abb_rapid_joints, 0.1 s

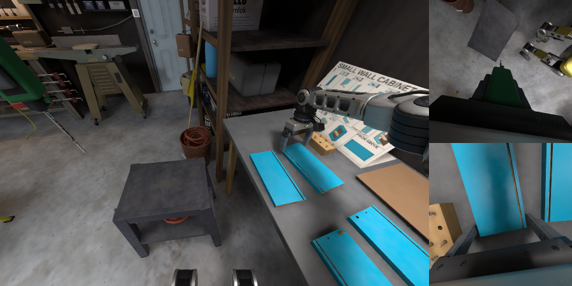R joints 87 31 -113 43 105 -82 -8, 553 -340 30, -17 -5 -98, -32 95 1, 110. L joints -6 136 24 99 -43 94 -41, 360 327 383, 1 1 -100, -90 -43 -1, 42. Torso joints 386. Base. Head 0 44. Camera 122 0 463, 72 0 -70, 0 -100 0
T_ROB_R: MoveAbsJ [87.3,31.0,-113.1,43.5,105.5,-81.9,-8.3], vmax, fine, tool0;
T_ROB_R: g_MoveTo 109.7;
T_ROB_L: MoveAbsJ [-5.9,135.6,23.8,98.8,-43.4,94.3,-41.4], vmax, fine, tool0;
T_ROB_L: g_MoveTo 41.8;
Set_torso [386.4];
Set_base [0.0,0.0,0.0];
Set_head [0.0,44.1];

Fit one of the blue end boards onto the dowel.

T_ROB_R: MoveAbsJ [86.7,30.8,-113.0,43.1,105.2,-81.3,-8.5], vmax, fine, tool0;
T_ROB_L: MoveAbsJ [-5.8,135.6,23.9,98.6,-43.3,94.4,-41.4], vmax, fine, tool0;
T_ROB_L: g_MoveTo 32.2;
